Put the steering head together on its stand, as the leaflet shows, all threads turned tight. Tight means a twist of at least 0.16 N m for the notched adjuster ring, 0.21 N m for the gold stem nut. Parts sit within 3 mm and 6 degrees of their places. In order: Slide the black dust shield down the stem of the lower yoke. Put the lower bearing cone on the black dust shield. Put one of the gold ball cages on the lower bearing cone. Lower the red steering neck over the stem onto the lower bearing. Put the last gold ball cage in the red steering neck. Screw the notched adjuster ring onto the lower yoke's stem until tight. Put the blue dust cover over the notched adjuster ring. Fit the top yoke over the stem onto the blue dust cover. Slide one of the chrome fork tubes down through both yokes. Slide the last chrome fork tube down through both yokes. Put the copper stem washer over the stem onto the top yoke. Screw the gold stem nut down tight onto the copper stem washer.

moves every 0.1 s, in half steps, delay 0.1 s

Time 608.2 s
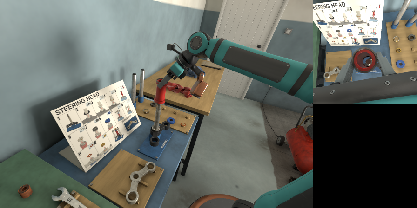C531 R512574414445582518532500595054

R503588497
R504592498
R504594498
R504594498
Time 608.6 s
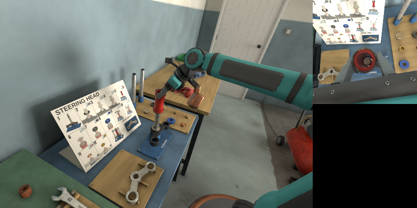C531 R512589414445582518532500595054

R503592497
R503590497
R501584499
R501568499
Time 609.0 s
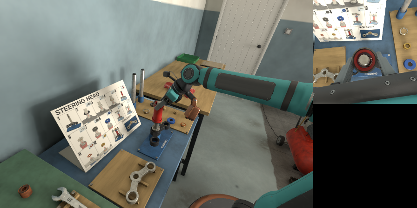C531 R512604414445582518532500595054

R503550497
R504532498
R504520498
hold
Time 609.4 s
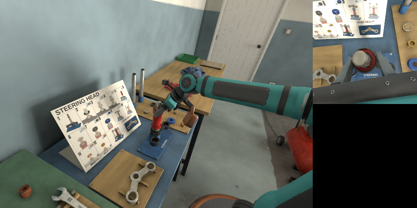C531 R512611414445582518532500595054

hold
hold
hold
R501498499500500500518
hold
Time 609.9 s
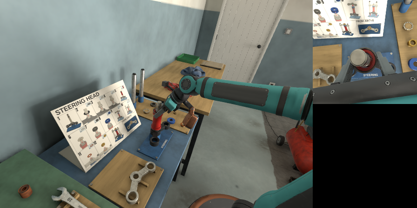C531 R512613414446582518532500595054

hold
hold
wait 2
R514492494
R531484490
